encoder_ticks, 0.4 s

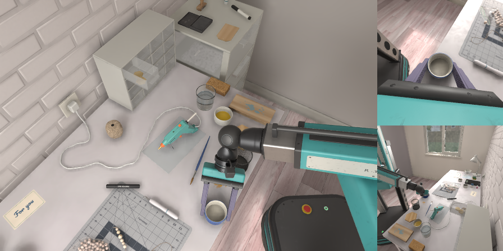R joints -69 72 62 40 -81 73, 84 558 22, -63 15 -76, 24 97 0, 73. Torso joints 581. Camera -147 662 906, 55 -3 -84, -4 -100 1
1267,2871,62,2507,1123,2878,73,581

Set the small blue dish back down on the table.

1268,2870,62,2506,1124,2878,113,581
